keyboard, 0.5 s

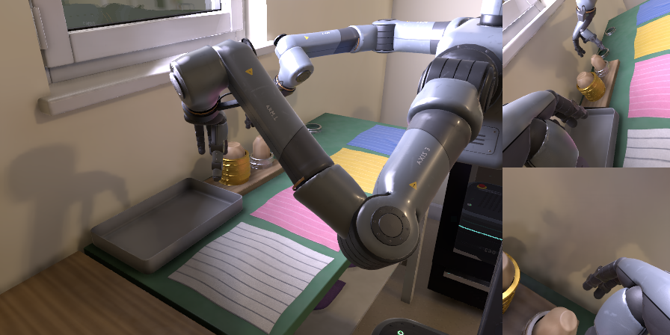R 24 425 1164, -2 100 2, -71 -3 70, 88, tips 17 -6 123, 28 99 125, 6 99 125, -13 40 67. L -76 339 746, 0 100 1, 5 1 -100, 96, tips 17 13 122, 29 -106 123, 6 -107 125, -18 -107 121. Base. Camera 1344, -1 43 90, 100 3 0

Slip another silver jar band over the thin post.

R> d48 w64 e18 x1
